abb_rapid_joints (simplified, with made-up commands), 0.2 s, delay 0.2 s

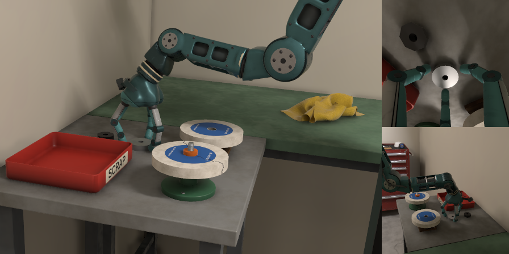R joints 21 14 82 24 -65 141, 505 -122 19, 0 0 -100, -97 -24 0, 67, tips 0 -42 152, 36 21 152, -36 21 152. Torso joints 791. Base. Camera 365 1029 434, 2 -95 -31, -100 -4 6
MoveAbsJ [21.2,14.4,82.4,24.0,-64.5,140.8], v10, fine, tool0;
g_MoveTo 67.4;
Set_thumb [0.0,-42.1,152.3];
Set_index [36.5,21.1,152.0];
Set_middle [-36.2,20.9,152.4];
Set_torso [790.9];
Set_base [0.0,0.0,0.0];

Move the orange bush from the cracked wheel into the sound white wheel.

MoveAbsJ [20.7,14.1,94.2,23.6,-76.0,143.3], v300, fine, tool0;
g_MoveTo 69.7;
Set_thumb [0.0,-42.5,151.8];
Set_index [36.6,21.4,152.0];
Set_middle [-37.3,21.9,152.4];
Set_base [0.1,0.0,0.0];
